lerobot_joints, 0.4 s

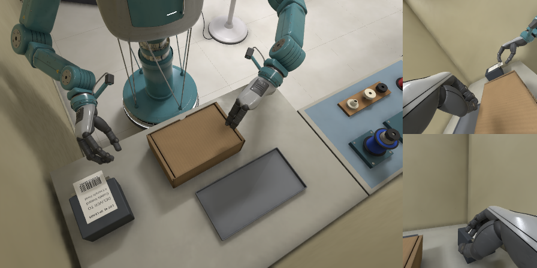R joints 28 39 -24 109 -7 -40 94, 637 -260 111, 69 43 -58, 71 -54 45, 28, tips 15 25 124, 21 68 126, 4 68 125. L joints 80 30 -66 71 101 -39 -29, 668 59 149, 17 -43 -88, -56 70 -45, 0, tips 15 -42 124, 22 -50 126, 4 -49 125. Torso joints 240. Base. Camera 955 -173 742, -41 21 -88, 34 94 7
{"right_j1.pos": 27.5, "right_j2.pos": 39.3, "right_j3.pos": -23.9, "right_j4.pos": 108.9, "right_j5.pos": -6.8, "right_j6.pos": -40.0, "right_j7.pos": 93.6, "right_grip.pos": 29, "right_thumb_x.pos": 15.1, "right_thumb_y.pos": 25.2, "right_thumb_z.pos": 124.2, "right_index_x.pos": 20.9, "right_index_y.pos": 68.3, "right_index_z.pos": 125.6, "right_middle_x.pos": 4.3, "right_middle_y.pos": 68.0, "right_middle_z.pos": 125.4, "left_j1.pos": 80.1, "left_j2.pos": 29.6, "left_j3.pos": -65.8, "left_j4.pos": 70.7, "left_j5.pos": 101.2, "left_j6.pos": -38.6, "left_j7.pos": -28.8, "left_grip.pos": 0, "left_thumb_x.pos": 14.6, "left_thumb_y.pos": -42.5, "left_thumb_z.pos": 123.8, "left_index_x.pos": 21.6, "left_index_y.pos": -50.5, "left_index_z.pos": 125.6, "left_middle_x.pos": 4.3, "left_middle_y.pos": -49.1, "left_middle_z.pos": 124.7, "t1.pos": 240.1, "forward.pos": 0.0, "left.pos": 0.0, "turn_left.pos": 0.0}

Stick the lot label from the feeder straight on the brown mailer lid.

{"right_j1.pos": 20.0, "right_j2.pos": 37.0, "right_j3.pos": -11.6, "right_j4.pos": 99.6, "right_j5.pos": -11.7, "right_j6.pos": -11.4, "right_j7.pos": 65.3, "right_grip.pos": 29, "right_thumb_x.pos": 15.2, "right_thumb_y.pos": 25.0, "right_thumb_z.pos": 124.2, "right_index_x.pos": 20.9, "right_index_y.pos": 68.3, "right_index_z.pos": 125.8, "right_middle_x.pos": 4.3, "right_middle_y.pos": 68.1, "right_middle_z.pos": 125.4, "left_j1.pos": 80.1, "left_j2.pos": 29.6, "left_j3.pos": -65.8, "left_j4.pos": 70.7, "left_j5.pos": 101.2, "left_j6.pos": -38.7, "left_j7.pos": -28.8, "left_grip.pos": 0, "left_thumb_x.pos": 14.7, "left_thumb_y.pos": -44.1, "left_thumb_z.pos": 122.5, "left_index_x.pos": 21.4, "left_index_y.pos": -48.0, "left_index_z.pos": 124.3, "left_middle_x.pos": 4.4, "left_middle_y.pos": -48.4, "left_middle_z.pos": 124.3, "t1.pos": 240.4, "forward.pos": 0.0, "left.pos": 0.1, "turn_left.pos": 0.0}
